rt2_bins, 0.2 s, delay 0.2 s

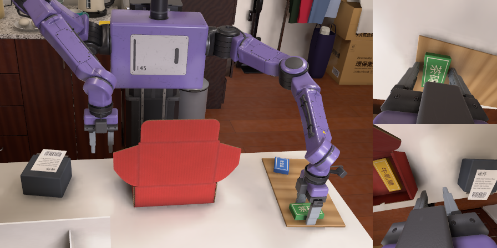R 443 -188 144, 0 -1 -100, 4 -100 1, 40. L 614 420 20, -1 0 -100, -100 0 1, 76. Base. Camera 1526 -122 873, -85 15 -51, 13 99 7

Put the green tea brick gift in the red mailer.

0 128 128 128 128 128 128 147 128 128 128 128 128 128 69 128 128 128
